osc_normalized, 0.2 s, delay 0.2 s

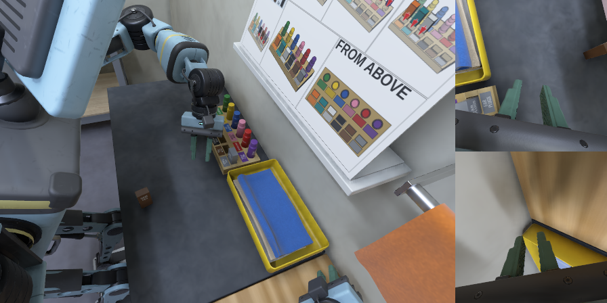R 656 -385 866, 62 49 -61, -71 0 -71, 20. L 468 3 904, -18 -38 -91, -91 42 1, 29. Base. Camera 348 -407 1440, 29 58 -77, 93 -35 9

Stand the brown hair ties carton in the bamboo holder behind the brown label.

[0.000, 0.000, 0.000, 0.000, 0.000, 0.000, 0.64, -0.155, -0.038, 0.005, 0.000, 0.008, -0.220, 0.39, 0.000, 0.000, 0.000]
